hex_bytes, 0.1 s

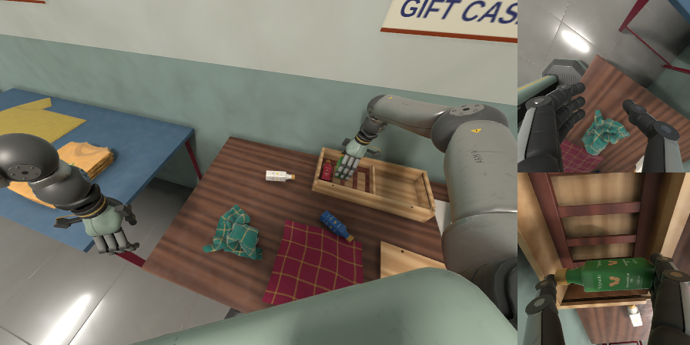R 388 632 578, -15 99 3, -33 -2 -94, 126, tips 0 -79 143, 23 74 146, 0 76 145, -23 75 146. L -369 518 207, 0 100 -1, -20 1 98, 56, tips 0 38 145, 23 -36 146, 0 -36 146, -23 -36 146. Base. Head -12 50. Camera 1533, 0 77 64, 100 0 0

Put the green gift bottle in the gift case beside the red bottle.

80280E7F480080080005E8008008008008008008008008008008008008008008008008008008FB800800800800800800800800800800800800800800800800800
